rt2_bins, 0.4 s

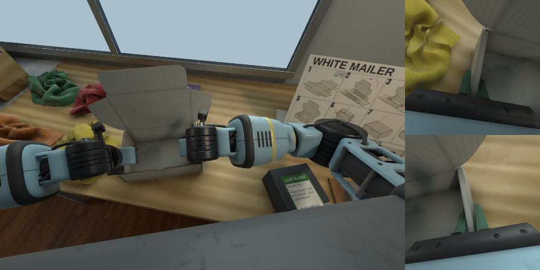R 479 -35 811, 50 0 -87, 1 -100 1, 14. L 477 201 803, 50 0 -87, 0 -100 0, 9. Base. Camera 192 -11 1281, 58 -8 -81, -14 -99 0

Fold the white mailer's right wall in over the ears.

0 128 128 115 125 128 129 225 128 128 128 128 128 128 255 128 128 128
